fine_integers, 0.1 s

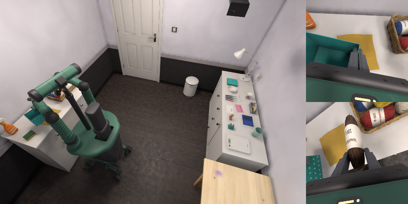R 466 -218 279, 42 13 -90, -20 -95 -23, 42. L 535 4 252, 61 -18 -77, -29 -96 -1, 1. Base. Camera -834 633 1447, 17 -64 -75, -97 -26 0
46616,-21765,27853,-28645,3659,-6048,4192,53452,393,25151,28390,-4311,10275,72,0,0,0

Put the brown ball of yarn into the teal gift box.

46551,-21790,27942,-27974,5864,-5472,3269,55310,-4474,24126,27541,-6142,10017,44,10,-6,5
